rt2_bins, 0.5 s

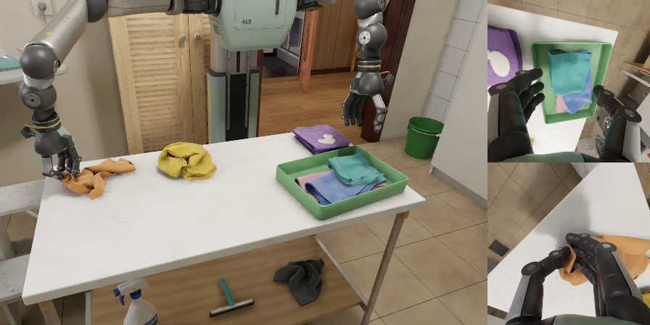R 413 -710 844, -3 2 -100, -77 63 3, 0, tips 0 -5 142, 23 5 145, 0 12 146, -23 5 145. L 627 106 967, 20 -1 -98, 98 1 20, 79, tips 0 49 145, 23 -48 146, 0 -48 146, -23 -48 146. Base. Camera 1327 -592 1374, -78 36 -51, 40 92 3

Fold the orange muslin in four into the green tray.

0 128 128 145 124 124 128 255 128 128 128 128 126 128 128 126 128 128 126 128 128 128 128 128 128 128 94 128 128 128 128 128 128 128 128 128 128 128 128 128 128 128
